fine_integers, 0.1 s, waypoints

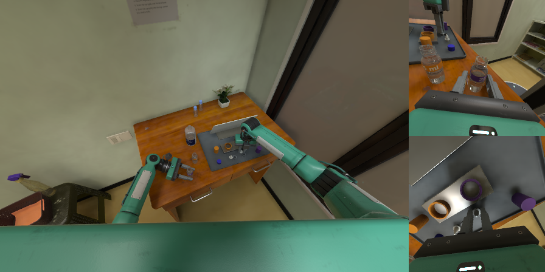R 605 -231 30, 0 0 -100, -7 -100 0, 18. L 464 61 23, -17 -93 -33, -98 18 -1, 44. Base. Head -1 52. Camera 130 -2 776, 62 -1 -79, -2 -100 0
60510,-23065,3049,31392,-1148,-45,1805,46382,6148,2283,12896,-15617,9196,4439,0,0,0,-187,9033

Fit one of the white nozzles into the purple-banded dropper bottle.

60505,-23097,3030,31419,-1045,42,1064,46377,5832,2108,12955,-15581,9283,4439,4,3,2,-284,8915
